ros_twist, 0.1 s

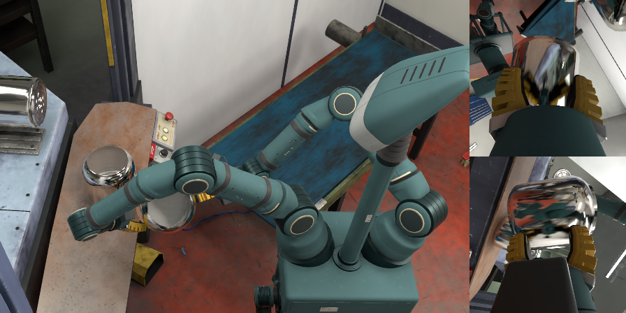R 152 449 437, -41 91 -9, -58 -18 80, 64. L 92 607 447, 60 -61 -52, 76 23 60, 65. Camera -855 435 1812, 65 -6 -76, -2 -100 6

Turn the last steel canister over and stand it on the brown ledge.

right_twist: {linear: {x: -0.080, y: 0.168, z: -0.019}, angular: {x: -0.11, y: 0.57, z: 0.02}}
right_gripper: {position: 0.059}
left_twist: {linear: {x: -0.088, y: 0.166, z: -0.012}, angular: {x: 0.11, y: 0.64, z: 0.27}}
left_gripper: {position: 0.060}
